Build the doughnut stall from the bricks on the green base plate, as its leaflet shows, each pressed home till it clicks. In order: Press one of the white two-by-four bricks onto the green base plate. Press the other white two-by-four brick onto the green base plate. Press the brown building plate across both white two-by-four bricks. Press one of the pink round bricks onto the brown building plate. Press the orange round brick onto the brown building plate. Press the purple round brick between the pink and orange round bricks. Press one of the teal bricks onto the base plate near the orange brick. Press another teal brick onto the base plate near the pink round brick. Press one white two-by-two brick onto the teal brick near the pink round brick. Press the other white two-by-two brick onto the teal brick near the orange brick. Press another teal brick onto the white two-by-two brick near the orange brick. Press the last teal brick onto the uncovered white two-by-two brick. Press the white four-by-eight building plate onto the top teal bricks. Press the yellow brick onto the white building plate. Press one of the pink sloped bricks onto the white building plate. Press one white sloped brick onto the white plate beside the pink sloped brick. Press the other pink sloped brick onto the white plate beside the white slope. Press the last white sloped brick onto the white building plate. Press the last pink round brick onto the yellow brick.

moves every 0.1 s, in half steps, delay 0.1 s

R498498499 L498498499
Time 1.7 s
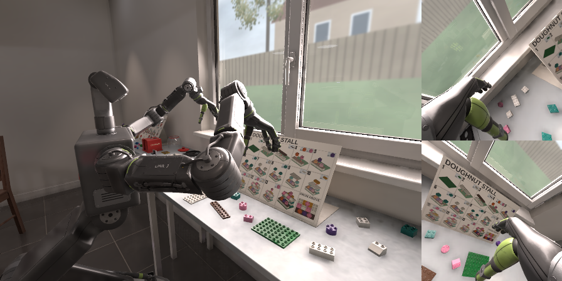C513 R537550434500600500590500544096t515488623i521606624m504606625r487607622l472604602e500541359 L495539552500600500410500457096t515512623i521394624m504394625r487393622l472396602e414534565

R498494499 L498494499
R498484499e500486500 L498484499e500486500
R498470499e500472500 L498472499e500472500
R497460501e500462500 L498458499e500462500
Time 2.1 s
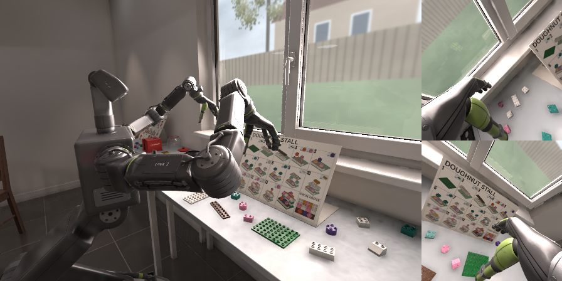C513 R537548434500600500590500544096t515488623i521606624m504606625r487607622l472604602e500540359 L495537552500600500410500457096t515512623i521394624m504394625r487393622l472396602e414533565

R498452499e501458503 L496450499e503458499
R498444499e502452505 L498444499e503452497
R498450499e501456503 L498452499e501456498
R496460499e500462500 L498460499e500462500
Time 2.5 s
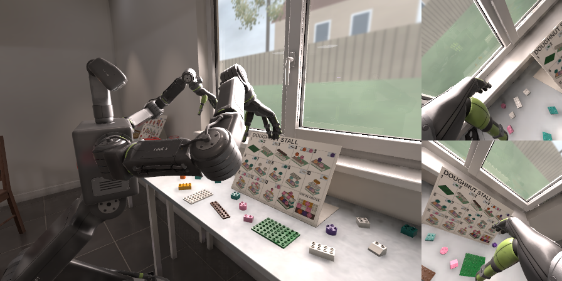C513 R537537434500600500590500544096t515488623i521606624m504606625r487607622l472604602e501531359 L495526552500600500410500457096t515512623i521394624m504394625r487393622l472396602e415523565

R496462499e500462500 L496462501e500464500
R498462499e500462500 L496462501e500464500
R498460499e501464503 L498460499e500464500
R498460499e502464501 L498462499e500464500
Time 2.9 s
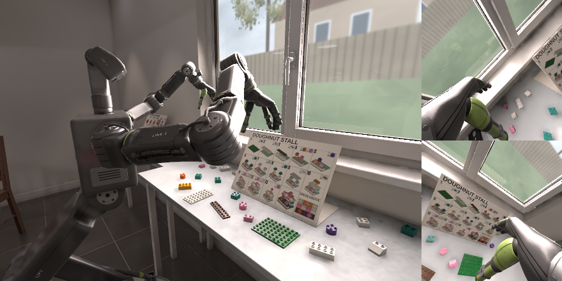C513 R537529434500600500590500544096t515488623i521606624m504606625r487607622l472604602e500522359 L495518552500600500410500457096t515512623i521394624m504394625r487393622l472396602e414515565

R497458501e502460501 L498460499e500462500
R497458501e500458500 L498458499e500460500
R498458499e500460500 L498458499e500460500
R496460499e500462500 L496458499e500462500
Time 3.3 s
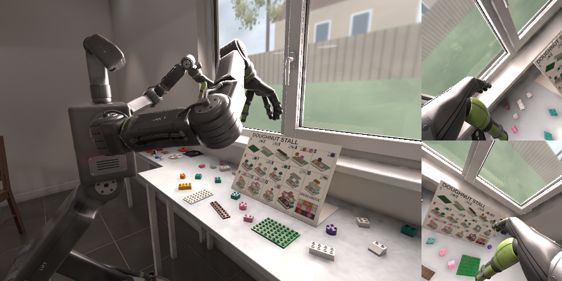C513 R537520434500600500590500544096t515488623i521606624m504606625r487607622l472604602e500514359 L495510552500600500410500457096t515512623i521394624m504394625r487393622l472396602e414506565

R496462499e500464500 L496462499e500464500
R498468499e501468498 L498470499e499468502
R498480499e499478497 L498482499e499478504
hold
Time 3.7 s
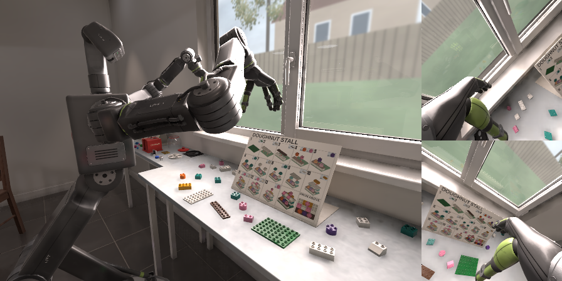C513 R537513434500600500590500544096t515488623i521606624m504606625r487607622l472604602e500504359 L495502552500600500410500457096t515512623i521394624m504394625r487393622l472396602e414497565

hold
hold
hold
hold
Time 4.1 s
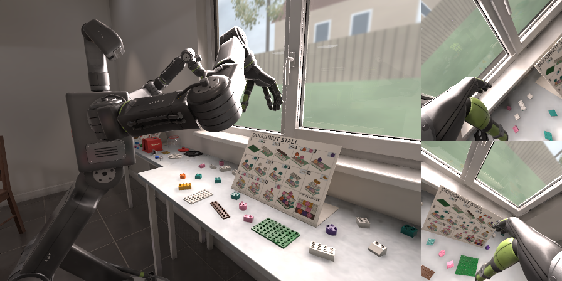C513 R537513434500600500590500544096t515488623i521606624m504606625r487607622l472604602e500505359 L495503552500600500410500457096t515512623i521394624m504394625r487393622l472396602e414497565

R494482504503498497500
R491470514506494496500
R486482527510486491500
R480504538515480486500
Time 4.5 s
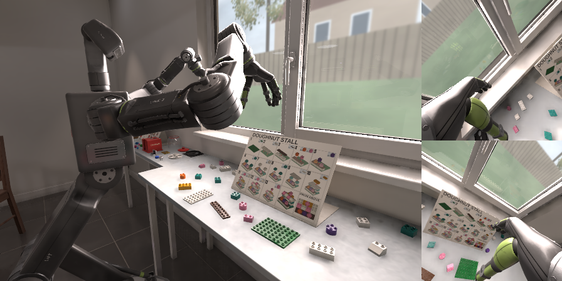C513 R537510436503600503588496547096t515488623i521606624m504606625r487607622l472604602e500504359 L495502552500600500410500457096t515512623i521394624m504394625r487393622l472396602e414497565

R477524543520476484500
R475534546522476485500
R477538547524476485500
R477538547524474487500
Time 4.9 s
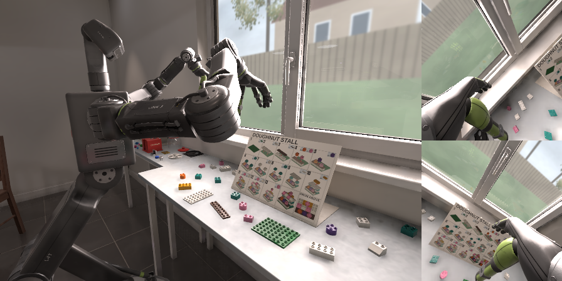C513 R532517448513597522576476561096t515488623i521606624m504606625r487607622l472604602e499512354 L495502552500600500410500457096t515512623i521394624m504394625r487393622l472396602e414497565

R477538547524474487500
R477538547525476490500
R477540547527476490500
R477540547526476492500
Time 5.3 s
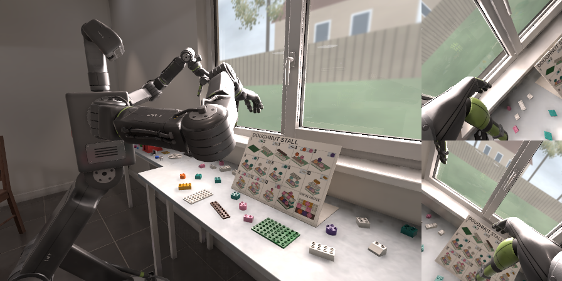C513 R527525459515590542561458568096t515488623i521606624m504606625r487607622l472604602e496520351 L495502552500600500410500457096t515512623i521394624m504394625r487393622l472396602e414497565

R477540547526474492500
R479540548526474492500
R479542548527476495500
R480540546527476497500
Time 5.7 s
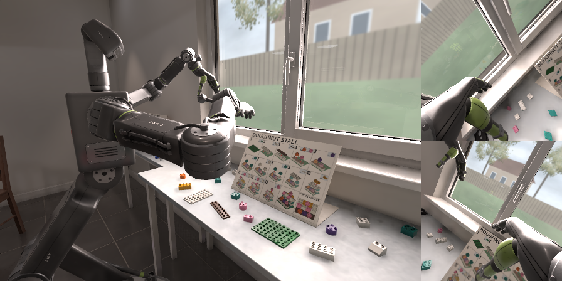C513 R523533469510581558547444569096t515488623i521606624m504606625r487607622l472604602e496526351 L495502552500600500410500457096t515512623i521394624m504394625r487393622l472396602e414497565

R484532539524480498500
R487524531519484500500
R490516522511488500500
R493508513507494498500
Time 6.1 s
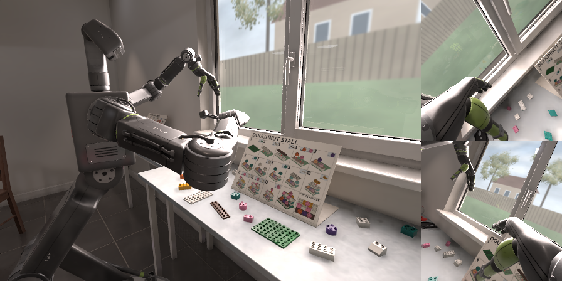C513 R520540477502570571537433565096t515488623i521606624m504606625r487607622l472604602e496533353 L495502552500600500410500457096t515512623i521394624m504394625r487393622l472396602e414497565

R496502505504498499500
hold
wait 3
R496498499
R494496498
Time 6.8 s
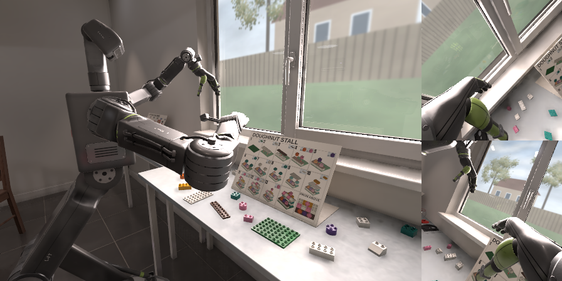C513 R520540479501568573535432564096t515488623i521606624m504606625r487607622l472604602e496534354 L495502552500600500410500457096t515512623i521394624m504394625r487393622l472396602e414497565

hold
hold
hold
R496498501
R496496501501498504500
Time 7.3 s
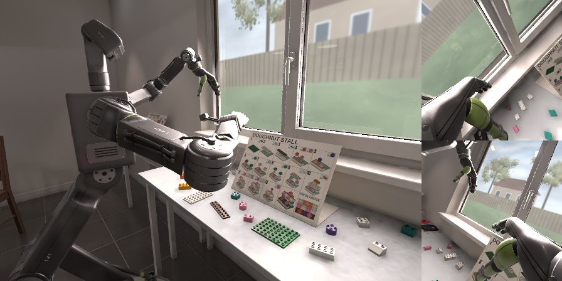C513 R519540479501569573536432564096t515488623i521606624m504606625r487607622l472604602e496534354 L495502552500600500410500457096t515512623i521394624m504394625r487393622l472396602e414497565

R493494502504498512500
R489490502505500521500
R484488503508500530500e501498498
R482484502512500538500e501498503
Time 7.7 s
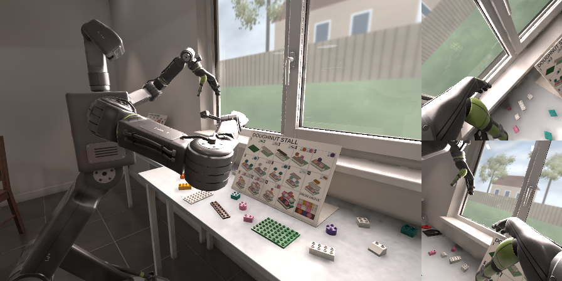C513 R517539479492566575543435562096t515488623i521606624m504606625r487607622l472604602e496534354 L495502552500600500410500457096t515512623i521394624m504394625r487393622l472396602e414497565

R482480504513500547500e501498498
R480476504514500556500e501498503
R482470504516500563500e501500503
R482466504520500570500e501502503
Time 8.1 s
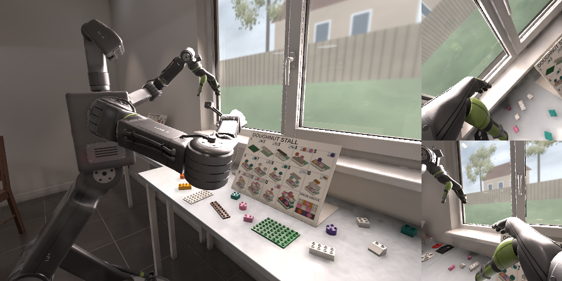C513 R513534480470551581565449556096t515488623i521606624m504606625r487607622l472604602e496533354 L495502552500600500410500457096t515512623i521394624m504394625r487393622l472396602e414497565

R486462504521500579500e501502503
R489458500521500586500e501504504
R496456499521498592500e501502503
R503456497523498599500
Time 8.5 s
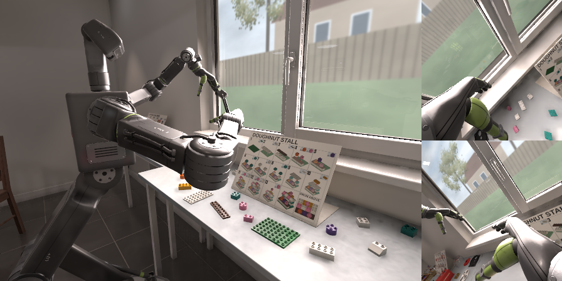C513 R510523481448505585585496552096t515488623i521606624m504606625r487607622l472604602e496534354 L495502552500600500410500457096t515512623i521394624m504394625r487393622l472396602e414497565

R512456496523498603500
R519460494524498608500
R526466492522496612500
R532472492523496616500
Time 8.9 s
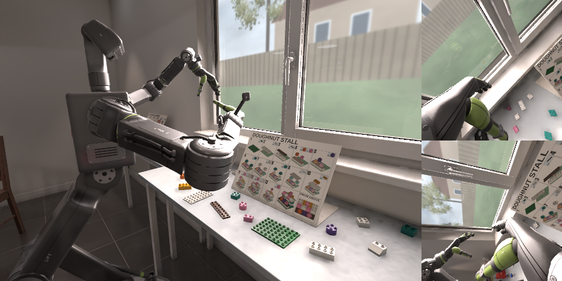C513 R514514480460458582569545557096t515488623i521606624m504606625r487607622l472604602e496534354 L495502552500600500410500457096t515512623i521394624m504394625r487393622l472396602e414497565

R537482492524496621500
R541492491525496623500
R541502491525494623500
R539512490525494623500
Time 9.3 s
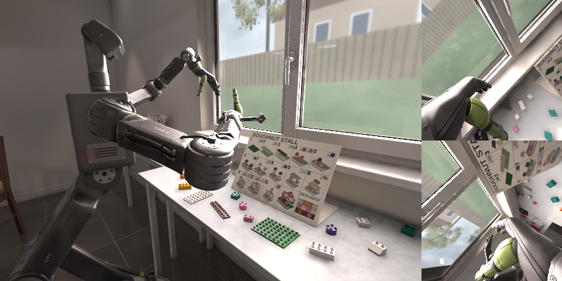C513 R525510478512430571510572569096t515488623i521606624m504606625r487607622l472604602e496534354 L495502552500600500410500457096t515512623i521394624m504394625r487393622l472396602e414497565

R535522491525496623500
R527532495525496623500
R518538498525494623500
R511540500524494619500
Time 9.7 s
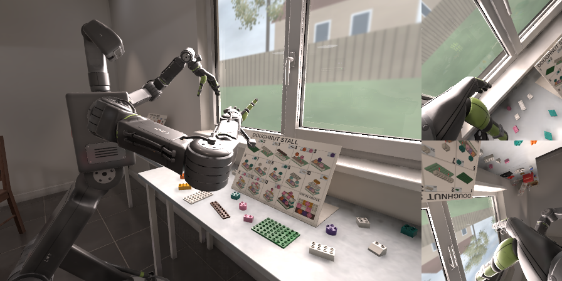C513 R535517476566456561451537579096t515488623i521606624m504606625r487607622l472604602e496534354 L495502552500600500410500457096t515512623i521394624m504394625r487393622l472396602e414497565

R503540499523496616500
R494540500522498614500
R487538502519498608500
R480534504519498602500
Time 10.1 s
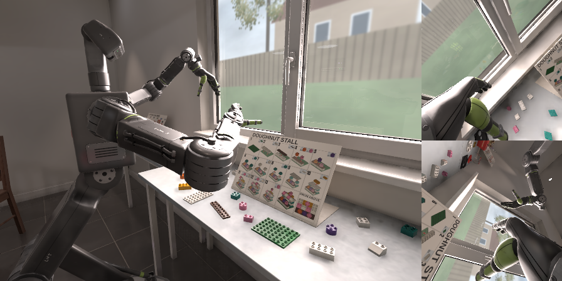C513 R536529476578513561444474578096t515488623i521606624m504606625r487607622l472604602e496534354 L495502552500600500410500457096t515512623i521394624m504394625r487393622l472396602e414497565

R478528503519500598500
R473524503516500593500
R471518505515500586500
R471514503513500579500
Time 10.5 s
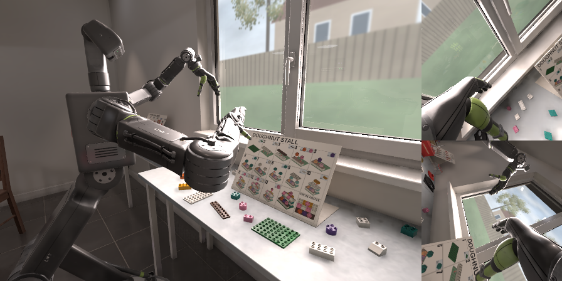C513 R529537477548557566483432571096t515488623i521606624m504606625r487607622l472604602e496535354 L495502552500600500410500457096t515512623i521394624m504394625r487393622l472396602e414497565

R471510503512500570500
R476506502510500563500
R478504503509500554500
R480502502506500544500
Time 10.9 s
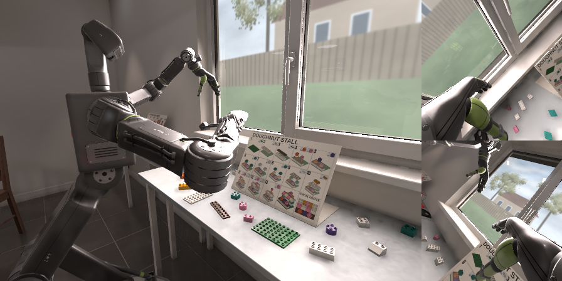C513 R523540478517568571519427566096t515488623i521606624m504606625r487607622l472604602e496535354 L495502552500600500410500457096t515512623i521394624m504394625r487393622l472396602e414497565

R482500502504500537500
R487498500503500529500
R490498499502500518500
R494498500501500509500
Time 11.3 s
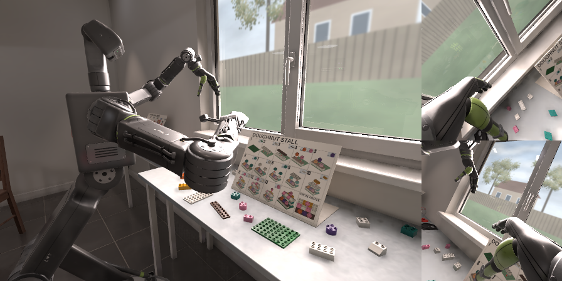C513 R520540479502569573534431564096t515488623i521606624m504606625r487607622l472604602e496535354 L495502552500600500410500457096t515512623i521394624m504394625r487393622l472396602e414497565

hold
hold
hold
B503503507
B510511522
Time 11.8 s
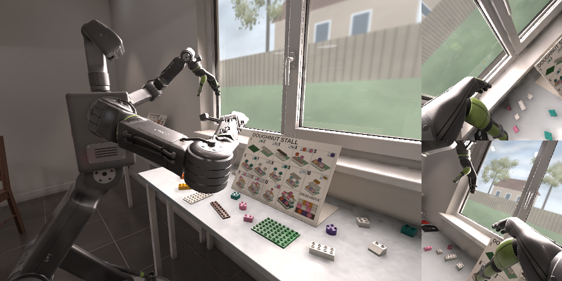C513 R519540479500568573535432564096t515488623i521606624m504606625r487607622l472604602e497535356 L495502552500600500410500457096t515512623i521394624m504394625r487393622l472396602e413497566

B519521540
B525529553
L499506519 B527532558
B525530555
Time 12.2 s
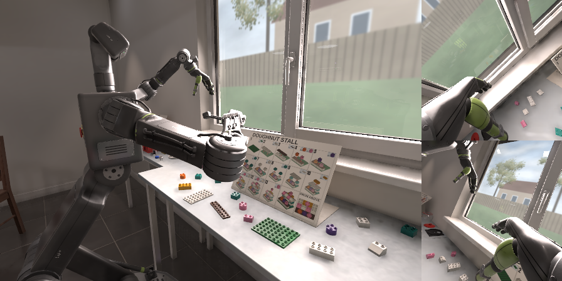C513 R517540500493568573528431567096t515488623i521606624m504606625r487607622l472604602e507535376 L485502570500600500415500447096t515512623i521394624m504394625r487393622l472396602e403498576

B520523544
B512514527
hold
hold
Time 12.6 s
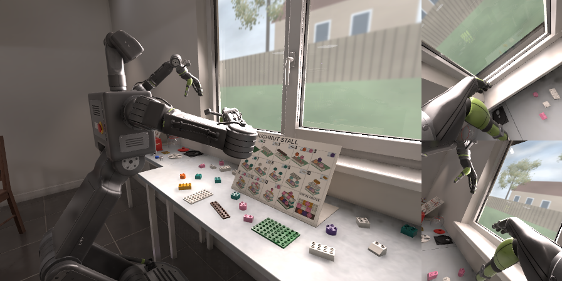C513 R511540532483569570519432571096t515488623i521606624m504606625r487607622l472604602e518535404 L469503597501600499423500436096t515512623i521394624m504394625r487393622l472396602e388497589

hold
hold
hold
hold
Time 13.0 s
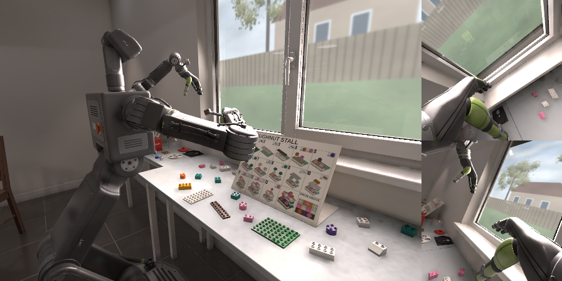C513 R511540529483568571519432570096t515488623i521606624m504606625r487607622l472604602e518535404 L470502594500600500423500436096t515512623i521394624m504394625r487393622l472396602e389497589

hold
hold
hold
hold
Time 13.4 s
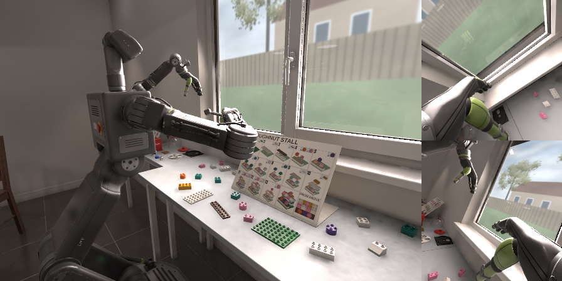C513 R511540530483569571519432571096t515488623i521606624m504606625r487607622l472604602e518535404 L470503596500600500423500436096t515512623i521394624m504394625r487393622l472396602e388497589

hold
Ri501500500r500495501
Rm501500500r500472499l501485506
Ri502500500m502500500r501440477l505454502
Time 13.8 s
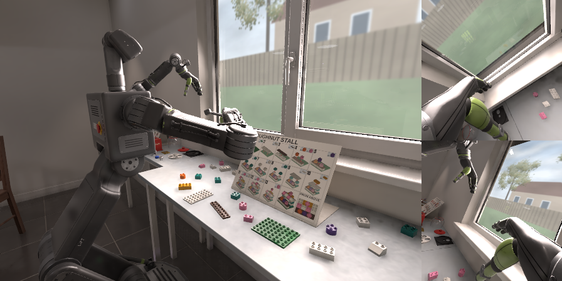C513 R511540530483568571519432570096t515488623i521606624m504606625r487606622l472604602e518535404 L470502595500600500423500436096t515512623i521394624m504394625r487393622l472396602e389497589

Rr502441452l507436478
Rr504464447l506451454
Rr502491466l504479458
Rl501499479
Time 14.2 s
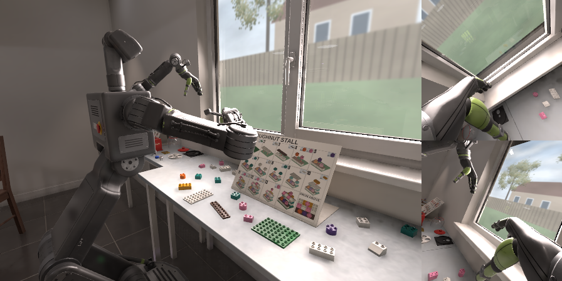C513 R511540530483568571519432570096t515488623i523606624m506606625r490540579l478540584e518535404 L470502595500600500423500436096t515512623i521394624m504394625r487393622l472396602e389497589

Rr500501497l500502493
R499496502498500499500t500509501i501487501m500491500r500500499l501501496
R500488507494498498500t500512501i501485501m500488500r500500499
R500496514489492498500t500513501i500487500m500488500
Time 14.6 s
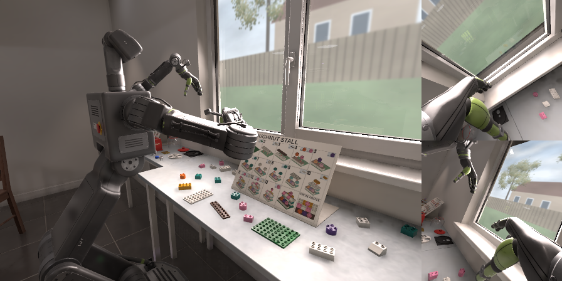C513 R511540530483569570519432571093t515492624i524598626m506602625r490540567l479539560e519534405 L470502595500600500423500436096t515512623i521394624m504394625r487393622l472396602e388497589

R499530523482488495500t500512500i500489500m500488500
R498564529475486491500t500513500i500488500m500488500
R493584529473486490500t500513500i500487500m500488500
R486590525474486488500t500511500i500495500m500488500
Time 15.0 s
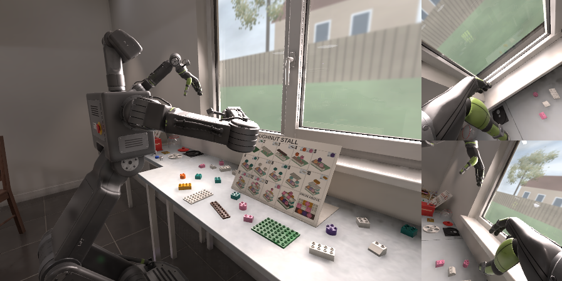C513 R512547535481578559511441580065t515506624i524584625m506588625r490540566l479539560e521532411 L470502595500600500423500436096t515512623i521394624m504394625r487393622l472396602e388497589

R481594519474486485500t500504500i500496500m501495500e504512548
R476594518473486483500t500503500m501495500
R475590520473486483500t500500499m500499500
R479588525473486483500t500510499i499494500m500494499r500500498l500500498
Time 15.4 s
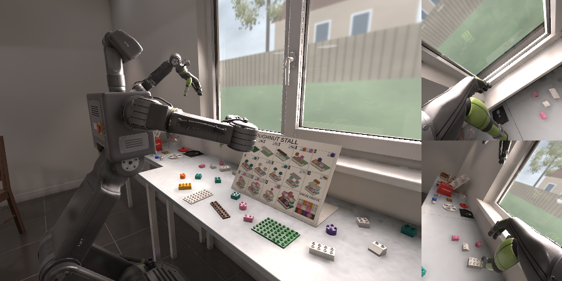C513 R508571540485591538494461592047t515515624i524577625m507578625r490540566l479539560e522536425 L470502595500600500423500436096t515512623i521394624m504394625r487393622l472396602e389497589

R490584534473486483500t500502500i500498500m500498500r500501500l500500499
R504578548472486484500i500501500m500499500r500500501l500500501
R520570561474486485500m500502501r500500501l500500501
R530562565475486486500t500498500m500502500
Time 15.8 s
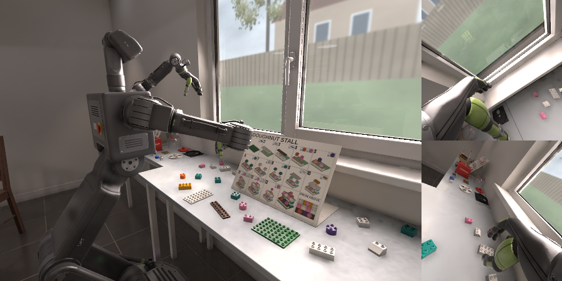C513 R507587546492598520482479596040t515519624i524574625m506575625r490540566l479539559e520539438 L470502595500600500423500436096t515512623i521394624m504394625r487393622l472396602e389497589

R535558563476486489500m500501500
R531550551481490492500
R520538532492494495500
R511526512498498496500
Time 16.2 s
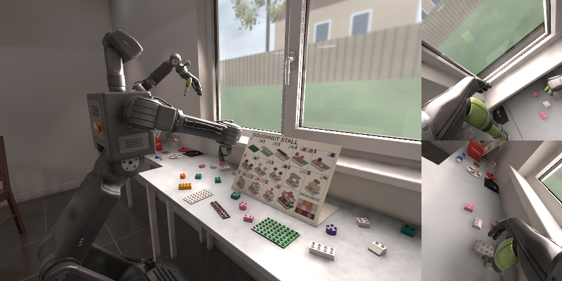C513 R514602560499600501470499595044t515518624i524576625m506576625r490540566l479539560e510542465 L470503596500600500423500436096t515512623i521394624m504394625r487393622l472396602e388497589

R504514500
R501504498
hold
R501498498500500500500
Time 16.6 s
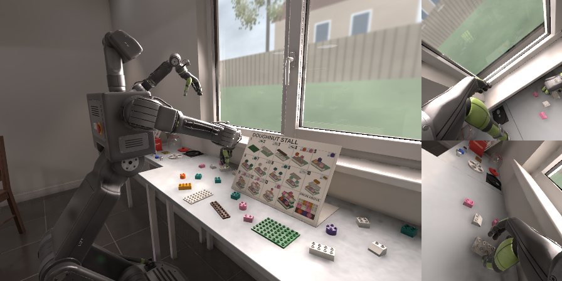C513 R515605561500600500470500595044t515517624i524576625m506576625r490540566l479539560e509543466 L470502595500600500423500436096t515512623i521394624m504394625r487393622l472396602e388497589

hold
hold
hold
hold
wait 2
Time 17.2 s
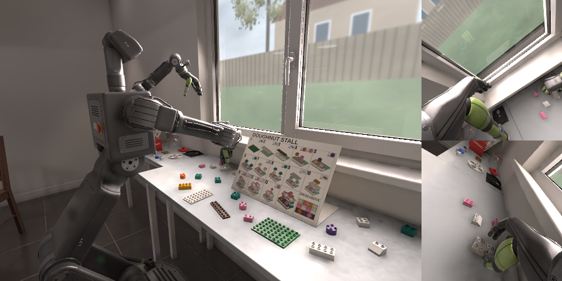C513 R515605561500600500470500595044t515517624i524576625m506576625r490540566l479539560e509543467 L470502595500600500423500436096t515512623i521394624m504394625r487393622l472396602e388497589

R500496496
hold
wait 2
R497506493
R495514492
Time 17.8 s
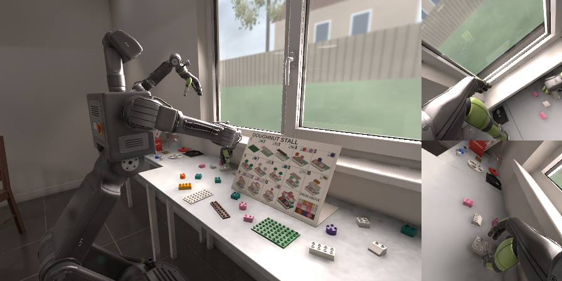C513 R515606561500600500470500595044t515517624i524576625m506576625r490540566l479539560e509543466 L470502595500600500423500436096t515512623i521394624m504394625r487393622l472396602e388497589

R495522492e495506504
R499522494t500505500i500495500m500495500
R499514497
R497506498i500495500m500495500
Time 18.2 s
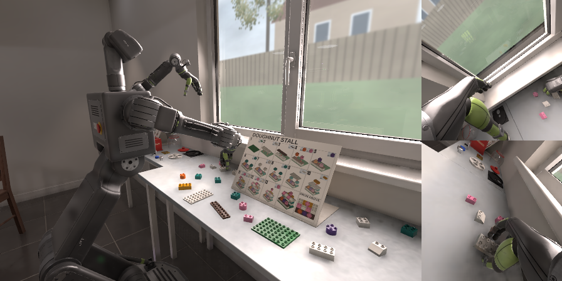C513 R515610560500600500470500595040t515519624i524574625m506574625r490540566l479539560e509544466 L470502595500600500423500436096t515512623i521394624m504394625r487393622l472396602e388497589

R499502497t500504500i500495500m500495500
Rt500503500i500495500m500495500
Rt500503500i500495500m500495500
Rt500499500i500494500m500495500
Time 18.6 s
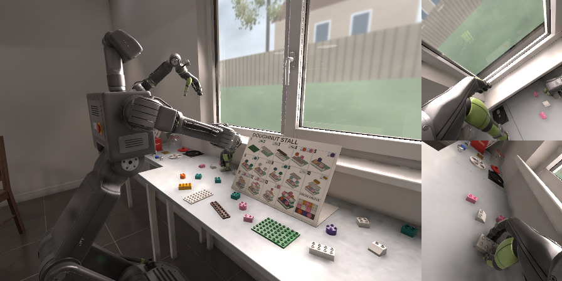C513 R515611560500600500470500595030t515523624i524568626m506568626r490540566l479539560e508545467 L470502595500600500423500436096t515512623i521394624m504394625r487393622l472396602e388497589

Rt500506499i500497499m500497499
Rt502519495i499492497m499493496r500500497l500501498
Rt503532490i498488496m499489495l501500497
Rt503533488i498486495m499486494r500500497l501501497
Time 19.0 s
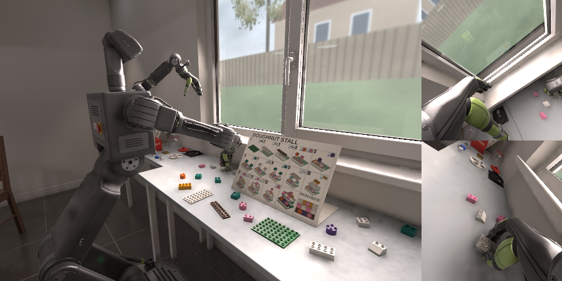C513 R515611560500600500470500595027t515524624i524566625m506566625r490540565l478539559e508545467 L470502595500600500423500436096t515512623i521394624m504394625r487393622l472396602e388497589

R498494496i498484495m500485494r500500497l501501498
R499480497r500500497l501500498
R500466493l500500498
R494458470501502498500r500500497l500500498
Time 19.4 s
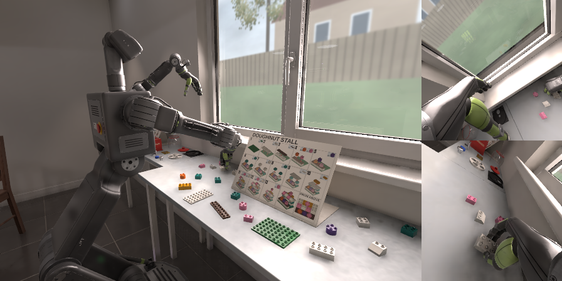C513 R515608560500600500470500595025t515526624i524566625m507567625r490540561l479540555e509544466 L470502596500600500423500436096t515512623i521394624m504394625r487393622l472396602e388497589

R486460441501506498500
R479466415503510499500r500501497l500501498
R475476403503510499500
R473480399503510499500e530478398
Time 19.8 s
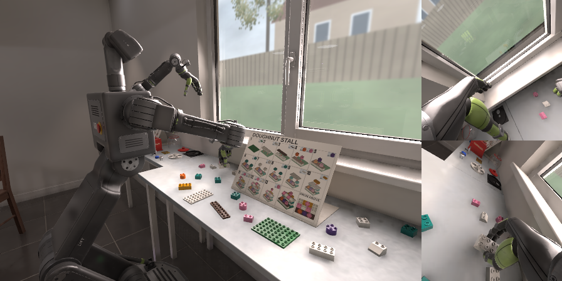C513 R511601544502600502476499597025t515526624i524566625m507567625r490541558l478541553e519539446 L470502595500600500423500437096t515512623i521394624m504394625r487393622l472396602e388497589

R474482400503512499500t504531489r500501498l500501498
R478482398500516500500
R483482398500518500500
R492476399502522501500r499502499
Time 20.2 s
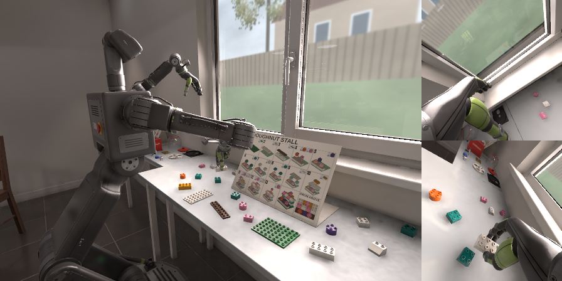C513 R507597522503600503487497599026t515526624i524566625m507566625r490542556l478542551e522535423 L470502595500600500423500436096t515512623i521394624m504394625r487393622l472396602e388497589

R503472400502528501500
R515470403499530502500
R525470406498532503500
R534476407497530505500
